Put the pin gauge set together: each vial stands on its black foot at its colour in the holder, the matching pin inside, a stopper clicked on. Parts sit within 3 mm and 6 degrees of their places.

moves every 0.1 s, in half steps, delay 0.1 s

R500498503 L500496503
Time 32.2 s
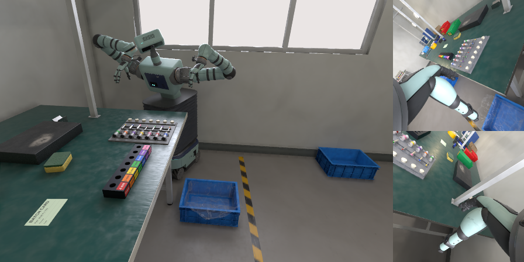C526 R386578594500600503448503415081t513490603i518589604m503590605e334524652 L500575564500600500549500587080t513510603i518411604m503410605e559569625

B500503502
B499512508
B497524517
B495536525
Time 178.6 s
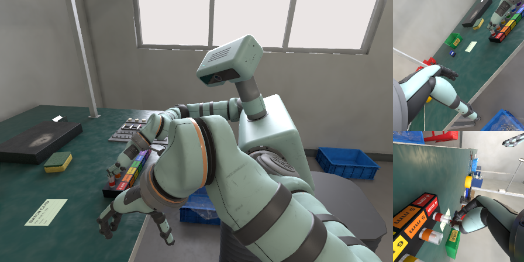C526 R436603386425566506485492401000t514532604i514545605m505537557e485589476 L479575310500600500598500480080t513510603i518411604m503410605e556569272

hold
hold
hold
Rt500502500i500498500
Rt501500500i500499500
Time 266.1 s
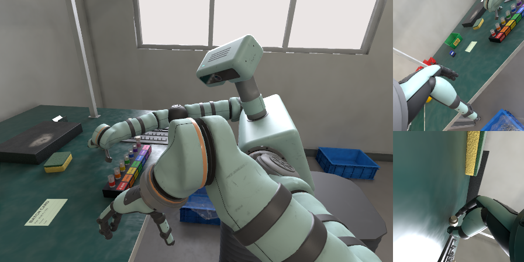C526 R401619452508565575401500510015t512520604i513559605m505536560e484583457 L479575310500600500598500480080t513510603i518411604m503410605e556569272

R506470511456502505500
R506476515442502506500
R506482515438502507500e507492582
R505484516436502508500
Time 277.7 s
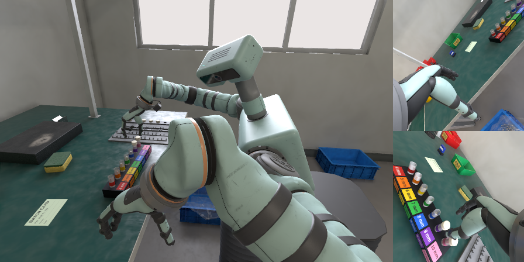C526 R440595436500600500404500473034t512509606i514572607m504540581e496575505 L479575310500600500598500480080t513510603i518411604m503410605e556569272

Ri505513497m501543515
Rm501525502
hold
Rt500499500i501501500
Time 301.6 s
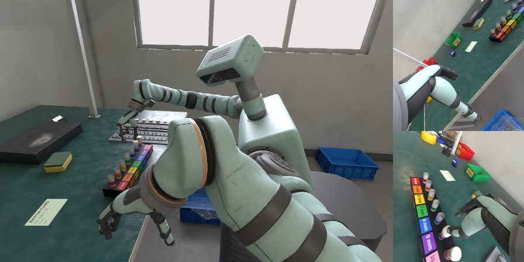C526 R437600435518596481413506452016t512520605i513559606m505537559e497582507 L479575310500600500598500480080t513510603i518411604m503410605e556569272

Rm500500502
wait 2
R501500502m500500501
R500504500
R502506499m500500501
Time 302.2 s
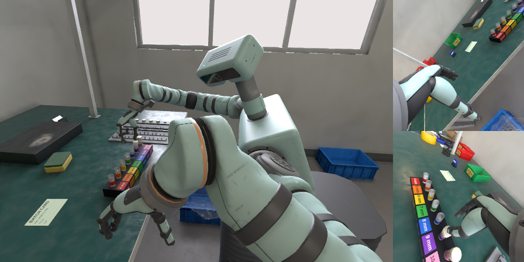C526 R437600435517597480412506452016t512520605i513559606m505537561e497582506 L479575310500600500598500480080t513510603i518411604m503410605e556569272

R503506500
R501510502
R501514502
R501518502
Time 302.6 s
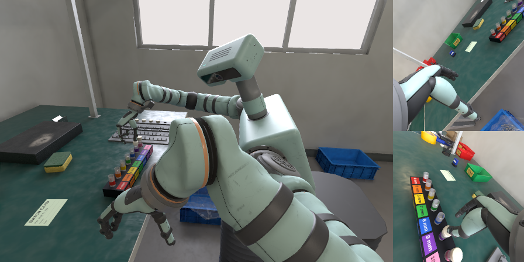C526 R437601435517597480412506452016t513520605i513559606m505537562e497583506 L480575310500600500598500480080t513510603i518411604m503410605e556569272

R501522502t500499500
R500524500
R500526500500500500500
hold
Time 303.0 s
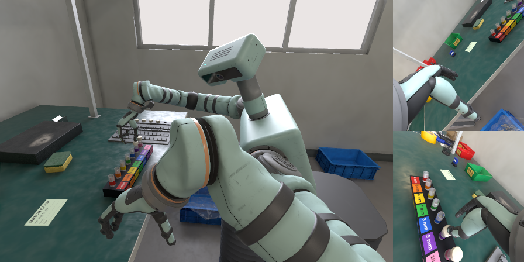C526 R437601435518596481412506452016t513520604i513559606m505537562e497583506 L480575310500600500598500480080t513510603i518411604m503410605e556569272

hold
Rt499499501
R503524498
hold
R503516498
R502506499t498500502
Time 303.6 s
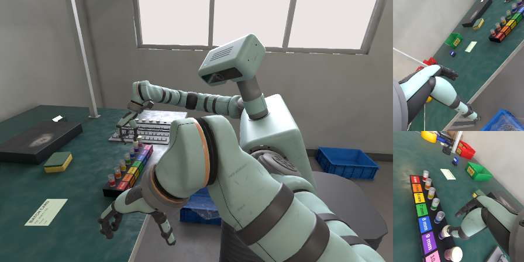C526 R437601435518596481413507452016t513520604i513559606m505537562e496583506 L480575310500600500598500480080t513510603i518411604m503410605e556569272

R502494499
R504484499
R506482501
Rt500500499
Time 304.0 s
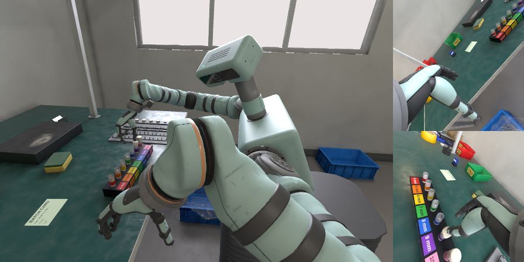C526 R437600435518596481413507452016t512519606i513559606m505537562e496582506 L479575310500600500598500480080t513510603i518411604m503410605e556569272

Rt501500499
hold
hold
hold
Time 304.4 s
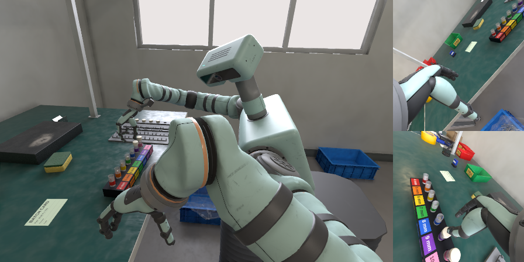C526 R437599435518597481412506452016t512519605i513559606m505537562e496581506 L479575310500600500598500480080t513510603i518411604m503410605e556569272

R511496504510512507500
R520498507522522516500
R526502508527526520500e505482506
R526508508527528520500
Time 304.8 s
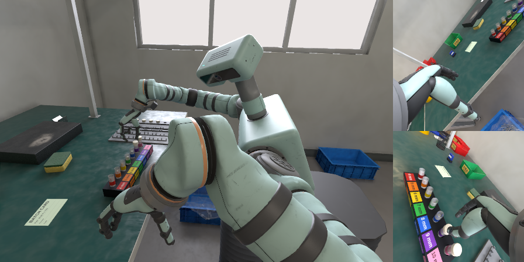C526 R439599436508599490407504462016t512519605i513559606m505537562e497578507 L479575310500600500598500480080t513510603i518411604m503410605e556569272

R516514505518518514500
R507518502506506505500
R501516502
R501508502
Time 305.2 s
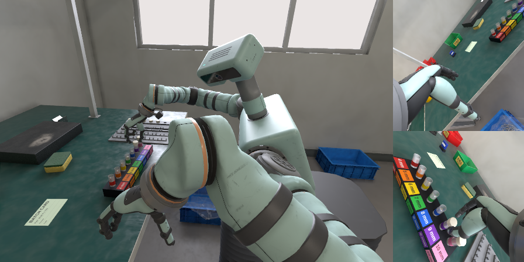C526 R441603437500600500404500473016t512519605i513559606m505537562e498577508 L479575310500600500598500480080t513510603i518411604m503410605e556569272

R503502500
hold
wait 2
Rt500506500i500494500
hold
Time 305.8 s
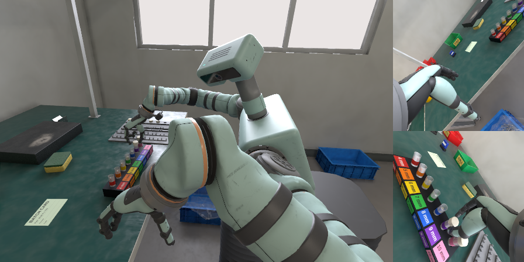C526 R441604437500600500404500473016t512519605i513559606m505537562e498577508 L479575310500600500598500480080t513510603i518411604m503410605e556569272

Ri500493500
Rt501505500i501493500
Rt501504499i501495499
Rt501509497i502491497m500499498
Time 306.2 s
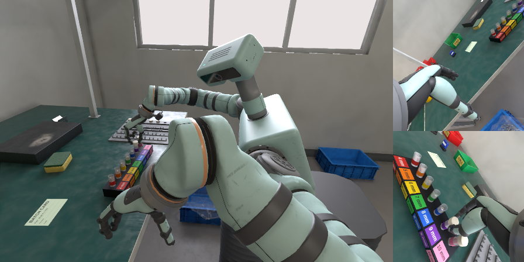C526 R441604437500600500404500473009t512524605i513553606m505537562e498577508 L479575310500600500598500480080t513510603i518411604m503410605e556569272

Rt501515495i502486494m500500497
hold
Rt501515495i502486495m500500497
Rm500500497
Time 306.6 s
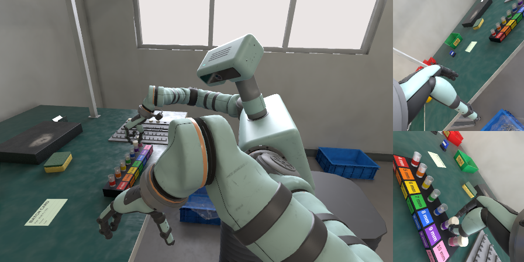C526 R441604437500600500404500473008t513525604i513552605m505537559e498577508 L479575310500600500598500480080t513510603i518411604m503410605e556569272

Rt501515496
hold
R503494500m500500498
R503490500
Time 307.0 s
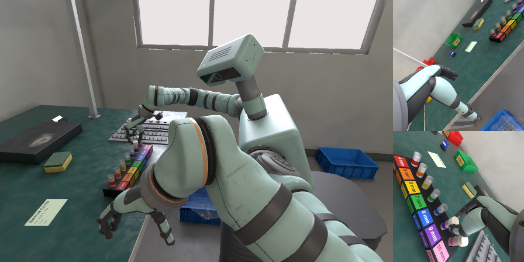C526 R441604437500600500404500473008t512525605i513552605m506537557e498577508 L479575310500600500598500480080t513510603i518411604m503410605e556569272

R501490502
R501492502m500500498
hold
hold
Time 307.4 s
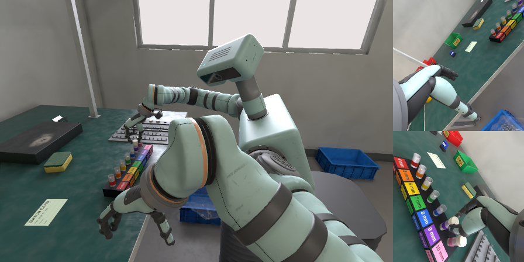C526 R441602437500600500404500473008t512525605i513552605m506537554e498577508 L479575310500600500598500480080t513510603i518411604m503410605e556569272

hold
R504496502500500497500
R502496503504500495500
R501500502505500496500
R503502500503500498500
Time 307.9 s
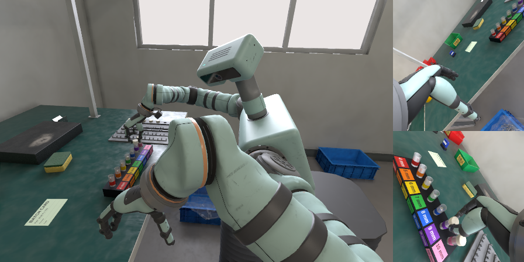C526 R441602437502600502404503473008t512525605i513552605m506537554e497576507 L479575310500600500598500480080t513510603i518411604m503410605e556569272

R503502500502500499500
R501502502
R502502503
R502500503498500501500
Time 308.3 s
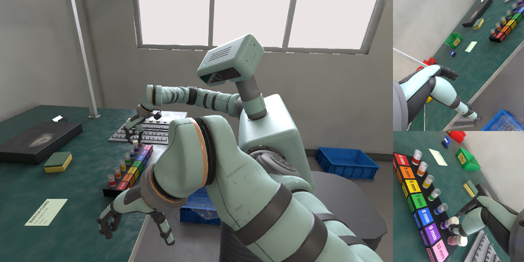C526 R441604437503600503404504473008t512525605i513552605m506537554e497576507 L479575310500600500598500480080t513510603i518411604m503410605e556569272

hold
R504498502498500501500
hold
hold
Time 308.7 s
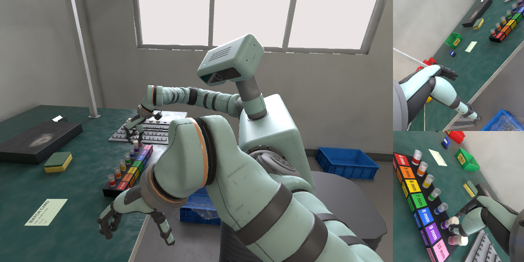C526 R442604437502600502404503473008t512525605i513552605m506537554e497576507 L479575310500600500598500480080t513510603i518411604m503410605e556569272

R501498502t502511497i502489497m500501499
Rt500504499i500496499m500500499
Rt500499500i500501500m500499500
Rt500499500i500501500m500499501
Rt500498500i500502500
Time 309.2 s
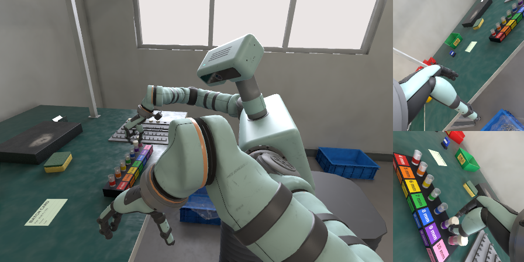C526 R441604437502600502404503473010t512523605i513554606m506537554e497577507 L479575310500600500598500480080t513510603i518411604m503410605e556569272

Rt500498500i500502500
Rt500495500i500505500m500500501
Rt500497500i500504500m500500504
Rm500500505
Rm500500505
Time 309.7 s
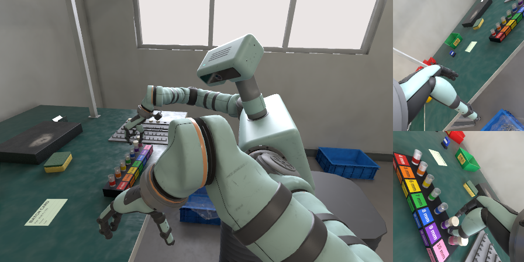C526 R441604437502600502404503473015t512520605i513558606m506537555e497577507 L479575310500600500598500480080t513510603i518411604m503410605e556569272

R503494500m500500505
R503486500
R503476500
R501468502
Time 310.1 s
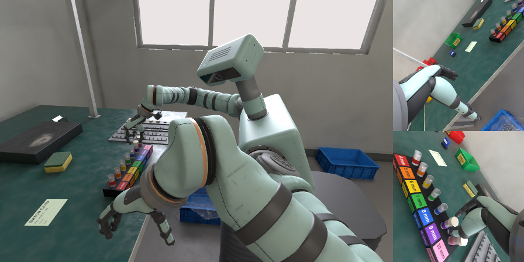C526 R441603437502600502404503473016t512519605i513559606m506536561e497576507 L479575310500600500598500480080t513510603i518411604m503410605e556569272

R501464502
R503472500
R504482502
hold
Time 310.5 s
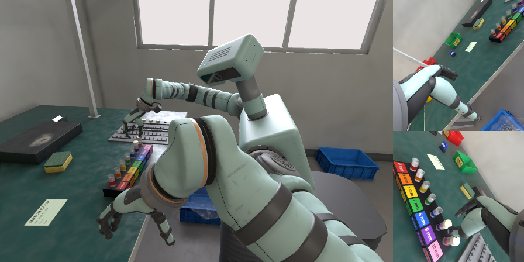C526 R441597437502600502404503473016t512519605i513559606m506536562e497572507 L479575310500600500598500480080t513510603i518411604m503410605e556569272

hold
hold
Ri500501500m499500501
Rt500493501i501509501m499501510
Rt500483501i503519501m498508527
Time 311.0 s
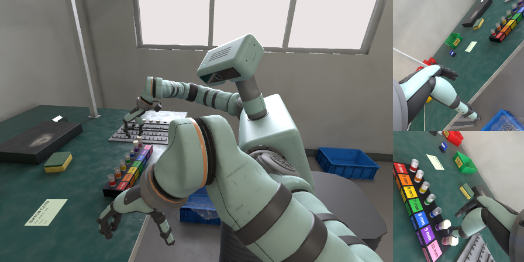C526 R441596437502600502404503473017t512519605i513560606m505536562e497571507 L479575310500600500598500480080t513510603i518411604m503410605e556569272

Rt501475499i505522500m499532540
Rt501476498i505521498m500551533
Ri505513497m501542516
Ri503507498m502528502
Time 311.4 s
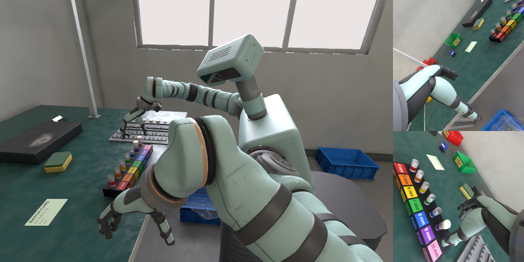C526 R441596437502600502404503473079t513492604i518587605m504579606e497572507 L479575310500600500598500480080t513510603i518411604m503410605e556569272

Rm501511499
hold
hold
R502496513500502500500t500507501i500495501m500497500
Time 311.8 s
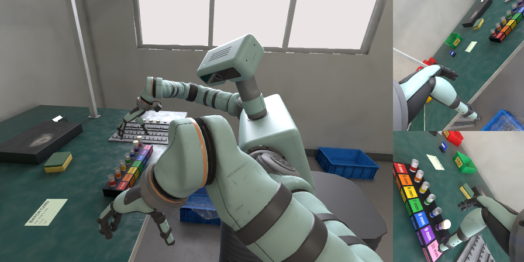C526 R441596437502600502404503473081t513489603i520589604m505590605e497572507 L479575310500600500598500480080t513510603i518411604m503410605e556569272

R504496529500504500500t500512501i500488501m500491500
R508496554500510500500t500516501i500485501m500487500
R510498577498514501500t499513500i500487500m500488500
R510500594498518501500t499512500i500488500m500488500
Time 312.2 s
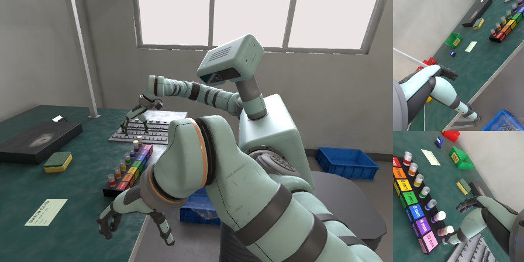C526 R443596448502600501402502480059t513504605i520574605m505578605e503571514 L479575310500600500598500480080t513510603i518411604m503410605e556569272

R510498604500520500500t500514500i500488500m500488500
R510500604500520500500t500508500i500488500m500488500
R510502604501520502500t500505500i500495500m500488500
R510504604501520502500t500503500i500495500m500495500
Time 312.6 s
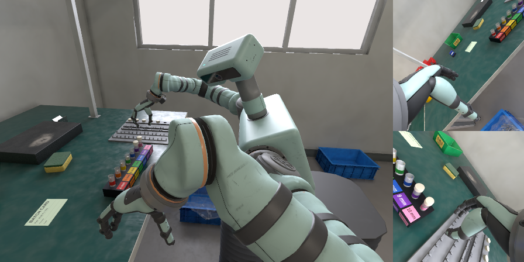C526 R444597468502600500400502493036t513515604i520562605m505565605e513571523 L479575310500600500598500480080t513510603i518411604m503410605e556569272

R510504604500520500500t500503500m500496500
R510506604500520500500t500503500
R512510603501518502500i500498500m500497500
R512512603501518502500i500500499m500499500
